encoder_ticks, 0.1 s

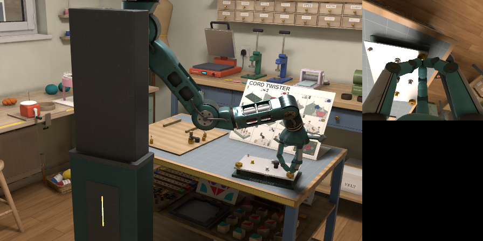R joints 72 32 74 30 -80 131, 286 -474 76, -1 1 -100, -93 36 1, 5, tips 0 -11 152, 10 5 152, -9 5 153. Torso joints 767. Base. Camera -1104 -643 651, 88 37 -29, 40 -92 2
2872,2413,2888,2391,1134,3535,5,0,-11,152,10,5,152,-9,5,153,767,0,0,2048

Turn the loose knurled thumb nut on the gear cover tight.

2892,2486,2732,2496,1005,3201,6,0,-11,153,9,6,153,-9,6,153,767,0,0,2048
